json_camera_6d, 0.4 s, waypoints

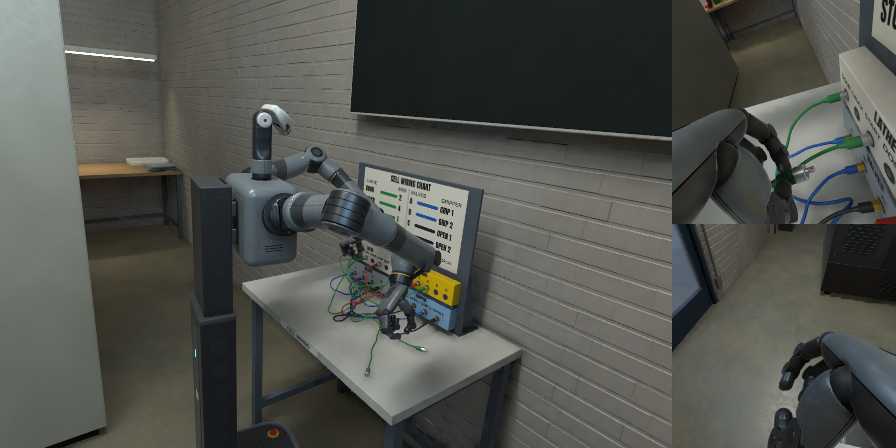R 177 298 1106, 33 94 -9, -87 26 -41, 8, tips 17 29 107, 25 64 109, 6 44 75, -13 40 67. L 78 143 1782, 17 89 43, 79 13 -60, 0, tips 17 -34 108, 25 -55 110, 6 -45 64, -14 -42 57. Base. Camera 807, 6 -96 -27
{"right": {"position": [0.177, 0.298, 1.106], "rotation": [0.362, -0.215, -0.907, -0.873, 0.264, -0.411], "gripper": 0.008, "thumb": [0.017, 0.029, 0.107], "index": [0.025, 0.064, 0.109], "middle": [0.006, 0.044, 0.075], "ring": [-0.013, 0.040, 0.067]}, "left": {"position": [0.078, 0.143, 1.782], "rotation": [0.591, -0.441, 0.676, 0.788, 0.134, -0.601], "gripper": 0.000, "thumb": [0.017, -0.034, 0.108], "index": [0.025, -0.055, 0.110], "middle": [0.006, -0.045, 0.064], "ring": [-0.014, -0.042, 0.057]}, "base": [0.000, 0.000, 0.000]}

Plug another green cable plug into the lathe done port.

{"right": {"position": [0.177, 0.298, 1.106], "rotation": [0.362, -0.215, -0.907, -0.873, 0.263, -0.411], "gripper": 0.008, "thumb": [0.016, 0.029, 0.107], "index": [0.025, 0.064, 0.109], "middle": [0.006, 0.044, 0.074], "ring": [-0.013, 0.040, 0.066]}, "left": {"position": [0.098, 0.175, 1.808], "rotation": [0.599, -0.441, 0.668, 0.781, 0.136, -0.610], "gripper": 0.000, "thumb": [0.021, -0.053, 0.098], "index": [0.024, -0.036, 0.096], "middle": [0.006, -0.045, 0.063], "ring": [-0.013, -0.042, 0.057]}, "base": [0.000, 0.000, 0.000]}
